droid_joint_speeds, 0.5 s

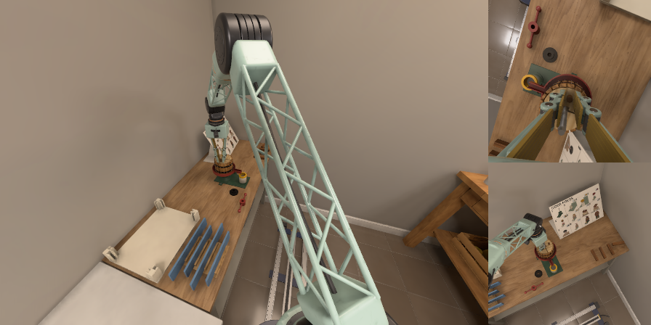R joints -2 46 81 -1 53 28, 930 21 1014, -1 -1 -100, 44 90 -1, 20. Torso joints 155. Base. Head -20 36. Camera 62 180 1601, 76 -28 -58, -34 -94 0

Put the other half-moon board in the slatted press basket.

[0.02, -0.06, -0.02, 0.04, 0.04, -0.03, 0.64, 0.000, 0.000, 0.000, 0.000, 0.00, 0.00]
